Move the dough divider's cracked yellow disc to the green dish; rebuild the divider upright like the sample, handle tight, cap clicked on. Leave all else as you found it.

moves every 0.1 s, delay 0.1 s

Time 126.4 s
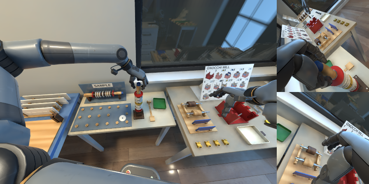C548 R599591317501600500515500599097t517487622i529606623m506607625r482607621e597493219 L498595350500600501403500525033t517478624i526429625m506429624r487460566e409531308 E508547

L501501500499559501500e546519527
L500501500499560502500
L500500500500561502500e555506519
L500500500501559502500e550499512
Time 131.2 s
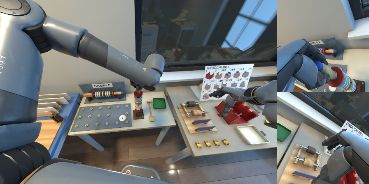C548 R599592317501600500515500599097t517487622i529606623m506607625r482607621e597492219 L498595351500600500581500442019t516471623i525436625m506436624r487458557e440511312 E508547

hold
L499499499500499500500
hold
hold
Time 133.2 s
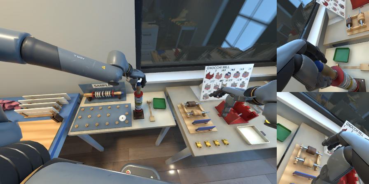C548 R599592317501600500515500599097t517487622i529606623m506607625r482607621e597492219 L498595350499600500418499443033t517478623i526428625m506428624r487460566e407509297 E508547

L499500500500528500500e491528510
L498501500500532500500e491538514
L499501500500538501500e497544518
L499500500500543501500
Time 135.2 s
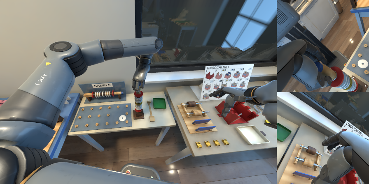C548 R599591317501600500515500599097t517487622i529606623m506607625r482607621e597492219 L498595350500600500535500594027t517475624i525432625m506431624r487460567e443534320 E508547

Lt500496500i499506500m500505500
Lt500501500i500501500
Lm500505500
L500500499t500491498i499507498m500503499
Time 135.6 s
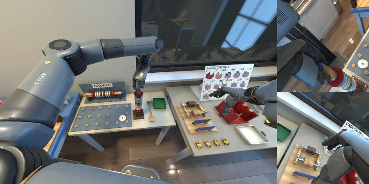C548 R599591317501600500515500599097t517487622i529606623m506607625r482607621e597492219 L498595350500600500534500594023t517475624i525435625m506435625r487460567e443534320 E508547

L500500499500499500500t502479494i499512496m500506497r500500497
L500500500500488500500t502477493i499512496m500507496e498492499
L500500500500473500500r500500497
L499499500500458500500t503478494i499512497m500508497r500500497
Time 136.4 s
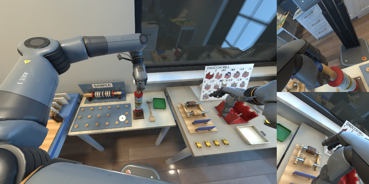C548 R599592317501600500515500599097t517487622i529606623m506607625r482607621e597493219 L498595350499600500446499584019t515472623i525437625m506436624r487459560e422529314 E508547

L500499500500441498500r500499498
L500499500500446498500t506472490r500499498e466475472
L500499499501452499500
L501499500501457499500
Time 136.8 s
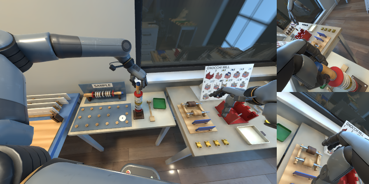C548 R599591317501600500515500599097t517487622i529606623m506607625r482607621e597492219 L498595350499600499401499516019t515472623i525438625m506436624r487459558e408519304 E508547

L501499500501465499500r500499499e497471482
L501499500501473499500
L501499500501476500500
L500499500500477500500
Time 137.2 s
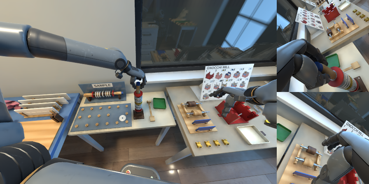C548 R599591317501600500515500599097t517487622i529606623m506607625r482607621e597492219 L498595350500600500404500471019t516472623i525438625m506436624r486458557e408510299 E508547

L500499499500477500500t505479493i499512496m500508497e505486493
L500500498500474500500t505480494i499511496e490508499
L500500499500471499500t505479493i499512496e483523505
L499499501501469499500t505476492i499514495m500510496e485527508
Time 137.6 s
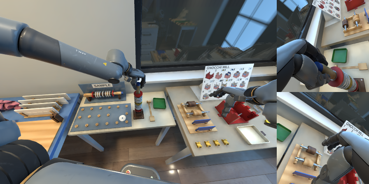C548 R599592317501600500515500599097t517487622i529606623m506607625r482607621e597492219 L498595350499600499424499435019t516472623i525437625m506436624r486458556e407508297 E508547

L500499501501466499500t505473491i499516495m500511496e495524511
L501499501500456499500t505472490m500512495
L502499500500446500500i499516494
L502500500500442500500e545491522
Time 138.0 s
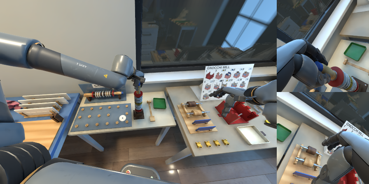C548 R599591317501600500515500599097t517487622i529606623m506607625r482607621e597492219 L498595350500600499474499403019t517472623i525437625m506436624r486458556e412514303 E508547

L501499501500440500500
L500499501500440500500e555494518
L500499500500443501500e553496514
L500499499499452501500e545497508
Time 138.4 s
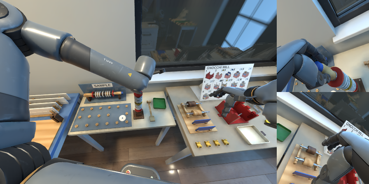C548 R599591317501600500515500599097t517487622i529606623m506607625r482607621e597492219 L498595351501600500550499414018t517472623i525437625m506436624r486458556e428511310 E508547

L500499498499463501500
L500499498500480501500
L500499499500493500500
Lt505476492i499514495m500510496
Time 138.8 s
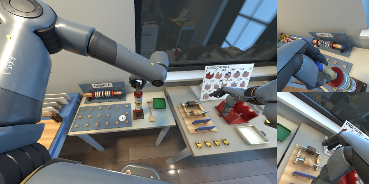C548 R599591317501600500515500599097t517487622i529606623m506607625r482607621e596492219 L498595350500600500588500452018t517472623i525437625m506436624r486458556e441511312 E508547

Lt505480494i499512496m500507497
hold
Lt503486496i499509497m500505498
L500499500500502500500t500496499i500503499m500502499
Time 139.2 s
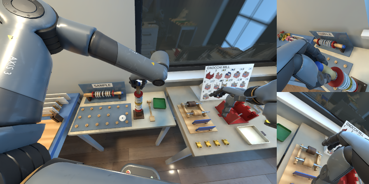C548 R599591317501600500515500599097t517487622i529606623m506607625r482607621e597492219 L498595350500600500588500453019t518472623i525437625m506436624r486458556e441511312 E508547

L500499500500505500500t499500500i500499500m500499500
L499500500500512500500t499501500i500499500m500499500
L499500500500523500500t500501500i500499500m500498500
L500500499500540500500t500502500i500498500m500498500e471494492
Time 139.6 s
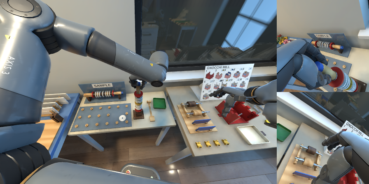C548 R599591317501600500515500599097t517487622i529606623m506607625r482607621e596492219 L498595350500600500581500441023t517474624i525435625m506434624r486458556e437511311 E508547

L500500499500553500500t500506500i501493500m500494500r500501502
L499500499500558500500t500505500r500501505e449500484
L499500499500559500500t500502500r500502506
L499500499500560500500m500499500r500502506e450509478
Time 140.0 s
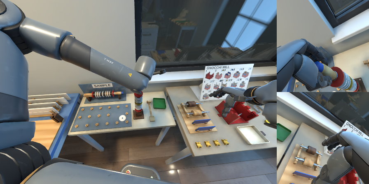C548 R599592317501600500515500599097t517487622i529606623m506607625r482607621e597493219 L498595351500600499527500404033t517479624i526429625m506429624r487458559e423510307 E508547

L499501499500558500500r500501505
L499500499500549499500e472504482
L500499500500541499500r500499502e488494487
L500499500500537499500
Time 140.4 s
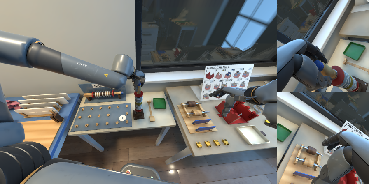C548 R599591317501600500515500599097t517487622i529606623m506607625r482607621e597492219 L498595350499600500441499420034t517479624i526428625m506428625r487460566e406512298 E508547

L500500500500534500500r500500501
L500499502500530500500e503498501
L500499502500528500500e496515507
L500500500500528500500e491529511
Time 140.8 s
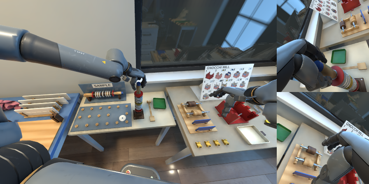C548 R599591317501600500515500599097t517487622i529606623m506607625r482607621e597492219 L498595350500600500410500457034t517479624i526428625m506428625r487460567e405512298 E508547

L498501499500533501500e493539515
L498501499500540501500e500543519
L499500500499545500500
L500500500499551500500
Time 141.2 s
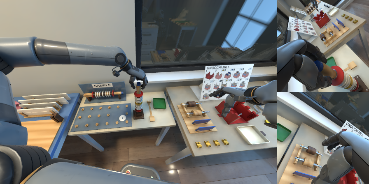C548 R599591317501600500515500599097t517487622i529606623m506607625r482607621e597492219 L498595350499600501400499509034t517478624i526428625m506428625r487460567e406529306 E508547

L501500500500557501500
L501501500500560501500e547517527
L501501500500560501500
L500500500500560502500e554504518
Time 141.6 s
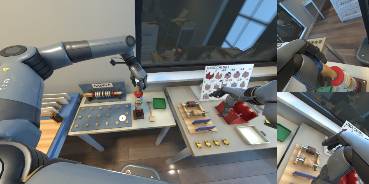C548 R599592317501600500515500599097t517487622i529606623m506607625r482607621e597492219 L498595350501600500441500581034t517478624i526428625m506428625r487460567e423537316 E508547

L500500500500559502500
L500499500501553502500e541498507
L500500500501545502500e532489502
L499500501501527502500
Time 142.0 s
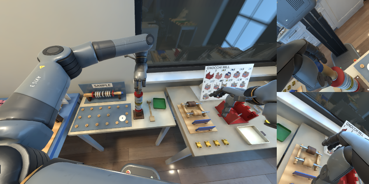C548 R599592317501600500515500599097t517487622i529606623m506607625r482607621e597492219 L498595350502600499511501599034t517478624i526428625m506428625r487460567e437537320 E508547

hold
hold
L499499500501500501500
hold
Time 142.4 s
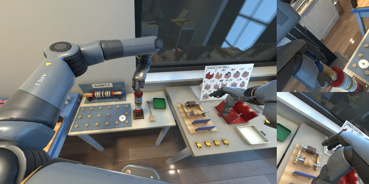C548 R599591317501600500515500599097t517487622i529606623m506607625r482607621e597492219 L498595350501600499534501594034t517478624i526428625m506428625r487460567e442535320 E508547

hold
Lt499497500i500504500m500503500
L500500500t499495500i499507500m500505500e502494499
Lt500495500m500505500e503492499
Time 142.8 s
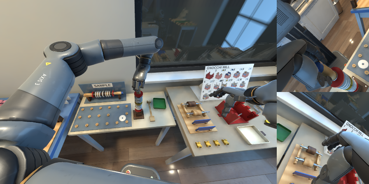C548 R599591317501600500515500599097t517487622i529606623m506607625r482607621e597492219 L498595350500600500535500594032t517478624i526429625m506429625r487460567e442535320 E508547

L500500500t500495500i499507500m500505500
Lt500496500i499507500m500505500
Lt500501500i500502499m500505500
Lt501494498i500505498m500502499
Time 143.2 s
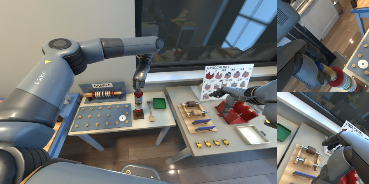C548 R599591317501600500515500599097t517487622i529606623m506607625r482607621e597492219 L498595350500600500535500594022t516475624i525437625m506437625r487460567e443533320 E508547

Lt502482495i499509497m500505497r500500498
L500500501500498500500t503471490i499514495m500509495r500500497
L500500500500485500500t503470490i499515495m500512495e495495499
L500500499500470500500i499516495r500500497
L499500500500456499500r500500497
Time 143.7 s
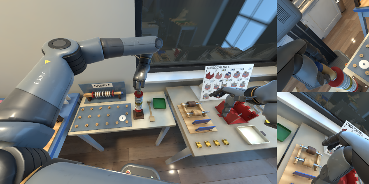C548 R599592317501600500515500599097t517487622i529606623m506607625r482607621e597492219 L498595350500600500525500597018t516472623i525437625m506436624r487460564e442532319 E508547

L499500500500446499500r500500497
L499500500500442499500t505472490r500500497e453492487
L499500500500440499500
L500499500500440499500r500499497e452482476
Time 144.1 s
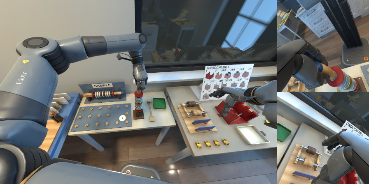C548 R599591317501600500515500599097t517487622i529606623m506607625r482607621e597492219 L498595350499600500452500588018t515472623i525438625m506436624r487460561e427530316 E508547

L500499499500442499500
L501500499500447499500e468475473
L501500500501453499500r500499499
L500500500501459499500e490470478
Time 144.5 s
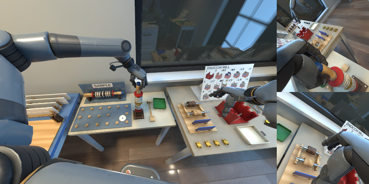C548 R599592317501600500515500599097t517487622i529606623m506607625r482607621e597492219 L498595350499600499402499521018t515472623i525438625m506436624r487459558e410522306 E508547

L500500500501467499500
L500500500501474499500
L500500500501476500500
L500500500500476500500e512475490
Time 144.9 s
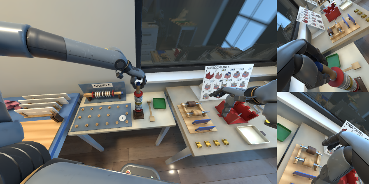C548 R599591317501600500515500599097t517487622i529606623m506607625r482607621e597492219 L498595350500600500406500465018t515472623i525437625m506436624r487458557e409506297 E508547

L500500499500475500500e502492495
L501500499500473500500t506472489r500499499e488513501
L500500500500470499500e485523506
L499499502501469499500
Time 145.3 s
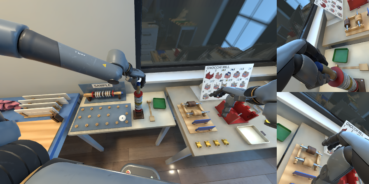C548 R599591317501600500515500599097t517487622i529606623m506607625r482607621e596492219 L499595350499600499427499432018t516472623i525437625m506436624r486457557e407509297 E508547

L500500502501464500500
L502500500500453500500
L502500500500444499500e537493519
L501500501500440499500
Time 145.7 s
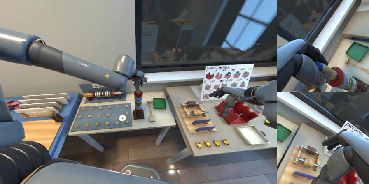C548 R599591317501600500515500599097t517487622i529606623m506607625r482607621e597492219 L499595350500600500469500405018t517471623i525437625m506436624r486457556e411511301 E508547

L500500501500439500500e555491518
L500500500499441501500
L500500499499444501500e550500513
L501500499499454500500
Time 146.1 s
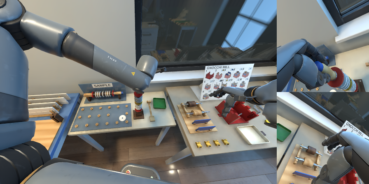C548 R599591317501600500515500599097t517487622i529606623m506607625r482607621e597492219 L498594351501600500564500423018t517471623i525437625m506436624r486457556e436508310 E508547

L501500498499468500500
L500500498499485501500
hold
hold
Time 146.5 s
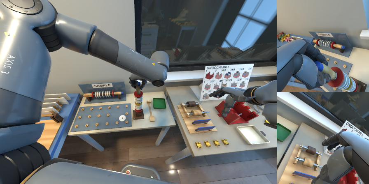C548 R599592317501600500515500599097t517487622i529606623m506607625r482607621e597493219 L498595350500600500588501453018t517471623i525437625m506436624r486457556e443510311 E508547

hold
hold
L500500500500501500500t503484496i499509497m500507497
L500500500500504499500t500499500i500501500m500501500
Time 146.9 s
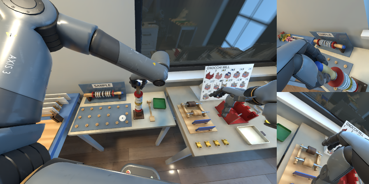C548 R599592317501600500515500599097t517487622i529606623m506607625r482607621e597493219 L499595350499600500588501452018t517472623i525437625m506436624r486457556e443509311 E508547

L500500500500512499500t500501500i500499500m500499500
L499500500500522500500t500501500i500499500m500498500
L499500500500537500500t500501500i500498500m500498500e473494492
L500500500500551500500t500502500i500498500m500497500
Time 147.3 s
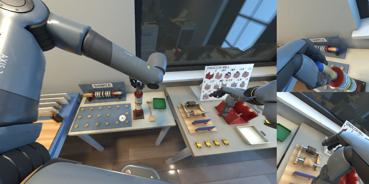C548 R599592317501600500515500599097t517487622i529606623m506607625r482607621e597492219 L499595351500600500567500426023t517474624i525434626m506434625r486457556e435508309 E508547

L499500499500559500500t499506499i501492499m500493499r500501503e449500485
L499500498500560500500i501494499m500494500r500501505
L499500499500560500500t500502500m500497500r500501505
L499500500500558500500r500501505e457509479
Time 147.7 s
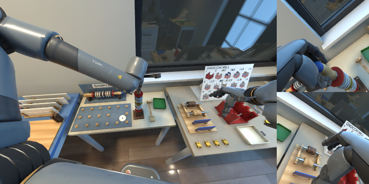C548 R599592317501600500515500599097t517487622i529606623m506607625r482607621e598493219 L499595350499600499484499401035t516479623i526428625m506428624r487458561e414510303 E508547

L499500500500550499500r500501505
L500499500500541499500r500501504e487495487
L499500500500537500500r500501503
L500499501500533500500
